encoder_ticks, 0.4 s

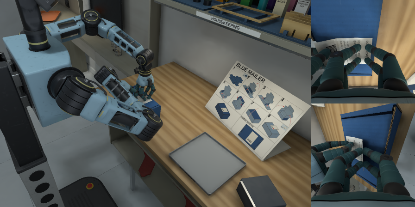R joints 50 23 -80 127 16 -107 -94, 401 -22 961, 62 -2 -79, -79 2 -62, 0, tips 19 -7 130, 19 5 131, -19 6 130, -19 -6 130. L joints 102 4 -118 78 -72 67 67, 477 -23 945, 1 0 -100, 100 -2 1, 7, tips 19 12 131, 19 -12 131, -19 -12 131, -19 11 130. Torso joints 746. Base. Camera -96 -806 1642, 51 61 -61, 79 -61 4
2613,2306,1135,3495,2226,830,981,0,19,-7,130,19,5,131,-19,6,130,-19,-6,130,3203,2089,708,2933,1224,2806,2805,7,19,12,131,19,-12,131,-19,-12,131,-19,11,130,746,0,0,2048

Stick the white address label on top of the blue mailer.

2610,2306,1129,3497,2220,828,986,0,19,-8,130,19,6,131,-19,7,130,-19,-7,130,3190,2085,704,2924,1224,2801,2799,10,19,14,133,19,-13,131,-19,-11,131,-19,16,133,746,0,0,2048
